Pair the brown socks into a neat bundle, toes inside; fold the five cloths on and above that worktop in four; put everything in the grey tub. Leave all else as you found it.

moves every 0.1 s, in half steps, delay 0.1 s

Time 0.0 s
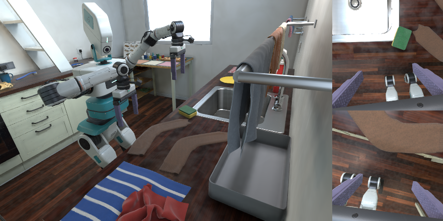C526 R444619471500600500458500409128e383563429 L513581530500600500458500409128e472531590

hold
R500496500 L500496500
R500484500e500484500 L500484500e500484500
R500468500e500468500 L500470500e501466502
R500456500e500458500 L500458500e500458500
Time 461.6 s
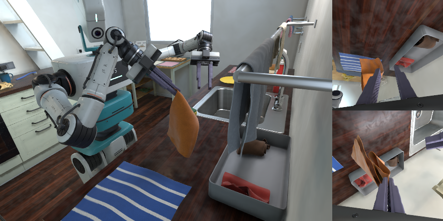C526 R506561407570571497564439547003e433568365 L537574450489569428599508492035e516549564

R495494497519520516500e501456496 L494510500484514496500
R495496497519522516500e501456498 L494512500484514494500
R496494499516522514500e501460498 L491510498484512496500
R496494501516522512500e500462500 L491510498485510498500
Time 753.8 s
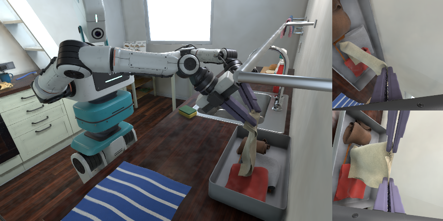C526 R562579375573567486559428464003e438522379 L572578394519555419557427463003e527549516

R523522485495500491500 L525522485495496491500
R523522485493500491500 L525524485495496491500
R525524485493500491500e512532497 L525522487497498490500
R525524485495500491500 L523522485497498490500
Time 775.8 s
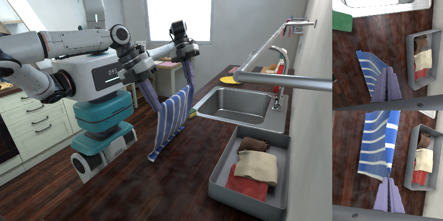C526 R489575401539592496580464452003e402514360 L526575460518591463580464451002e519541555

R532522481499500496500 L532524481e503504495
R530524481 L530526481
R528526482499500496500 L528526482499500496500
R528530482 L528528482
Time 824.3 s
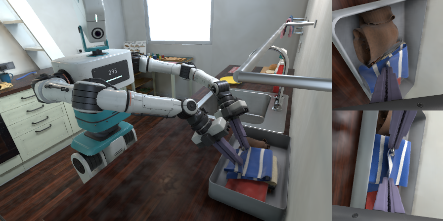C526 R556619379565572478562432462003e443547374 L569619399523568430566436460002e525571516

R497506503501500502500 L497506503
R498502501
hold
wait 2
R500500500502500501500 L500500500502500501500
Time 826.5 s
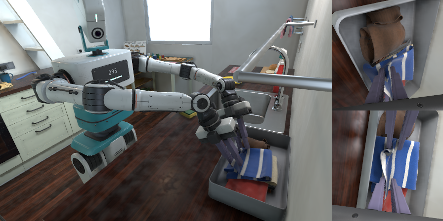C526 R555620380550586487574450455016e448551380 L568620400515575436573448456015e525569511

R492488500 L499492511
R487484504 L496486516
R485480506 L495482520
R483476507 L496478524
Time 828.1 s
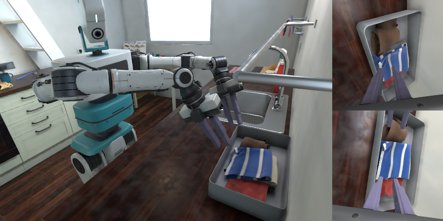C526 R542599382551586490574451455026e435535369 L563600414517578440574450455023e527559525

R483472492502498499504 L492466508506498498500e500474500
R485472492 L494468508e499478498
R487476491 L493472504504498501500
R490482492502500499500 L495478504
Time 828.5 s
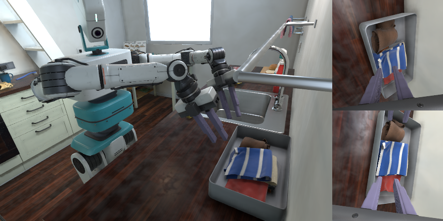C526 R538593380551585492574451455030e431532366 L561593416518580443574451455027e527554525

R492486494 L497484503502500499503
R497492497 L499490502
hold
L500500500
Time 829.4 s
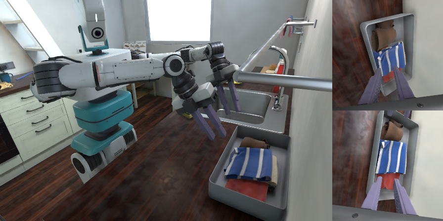C526 R537589379552585492574451454030e429531365 L560589417518581445575452454030e527552524

R464488497 L483490528
R456486498500500500530 L478488533502500499513
R449486497 L475486538504500499500
R444486499500500500518 L472484541504498499513
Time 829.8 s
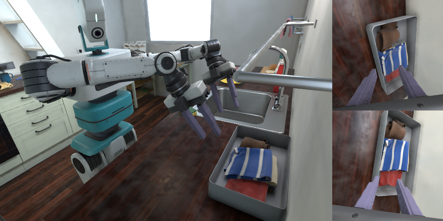C526 R529587378551586492575451454055e423529362 L556587422519582446575452454059e527551530

R441484498 L470484541504498499500
R441484498502500501513 L470486543504498501513
R443484497 L470486543504498501500
R443484497501500502513 L470486543504498499513
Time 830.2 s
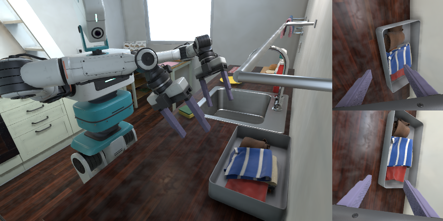C526 R516584377551585493574451454086e411527356 L550583432520583448576453454085e526549538

R442482499 L470484543
R442484499501500502513 L470484541504500501513
R443484497e450494493 L470486541504500501500
R443484497501500502510 L472486541504498501511e489490534
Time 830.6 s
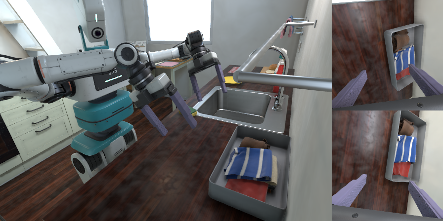C526 R503580377551586493574452454112e400526353 L543580441521584451576454454111e524548545

R446486498 L474486540504498501500e488486532
R454488498501498502506 L477488535504498499506e490488524
R464490497 L481492528e493498519
R473494499501500502500 L486492518502500501500e495500514
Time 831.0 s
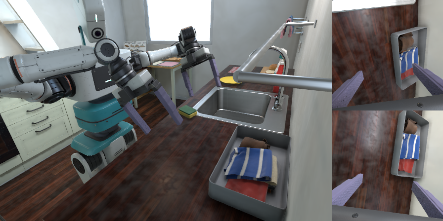C526 R492577376551586493575452454128e389526351 L537577450523585453576454454128e521546552

R485496500 L492498510
L497500503
hold
hold
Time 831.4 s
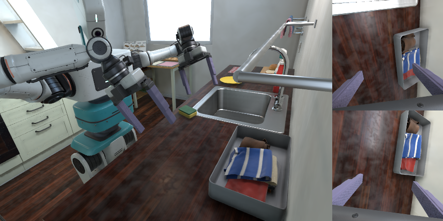C526 R488576376550586493575453454128e386527351 L535576453522586454576455454128e521546554

hold
hold
hold
hold
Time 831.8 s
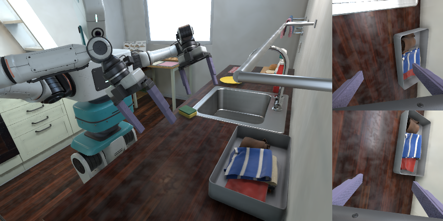C526 R488576376550586493575453454128e386527351 L535576453522586454576455453128e521545553

hold
hold
hold
hold
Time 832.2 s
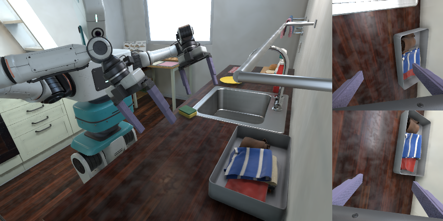C526 R488576376550586493575453454128e386527351 L535576453522586454576455453128e521546553

done
